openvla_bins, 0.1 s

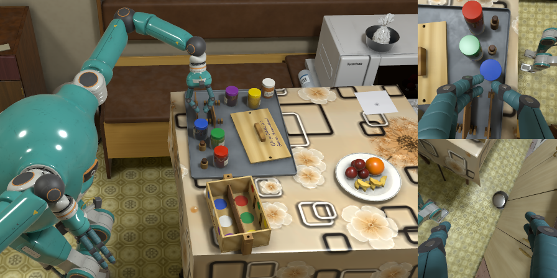R -298 285 1500, 36 71 61, 54 38 -76, 126, tips 0 -75 146, 12 74 147, -12 74 147. L -28 -113 2091, 7 91 41, -99 11 -7, 12, tips 0 15 146, 12 -14 146, -12 -14 147. Base. Camera 2241, 3 -72 -70

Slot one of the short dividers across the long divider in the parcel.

128 128 128 128 128 128 255 128 128 128 128 128 128 128 128 128 125 122 139 128 129 128 25 128 128 128 128 128 128 128 128 128 128 128 128
